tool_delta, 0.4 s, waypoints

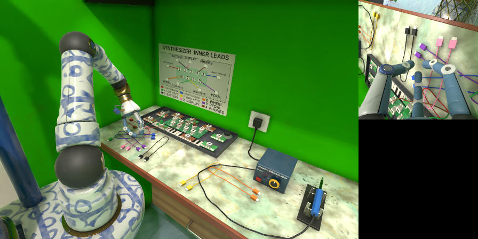R -170 489 777, 40 80 -44, -53 60 60, 20, tips 0 -18 147, 16 9 146, -16 9 146. Base. Camera 1427, 1 47 88, 100 -3 0

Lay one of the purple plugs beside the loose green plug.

R501483548500498495501t500500500i500500500m500500500
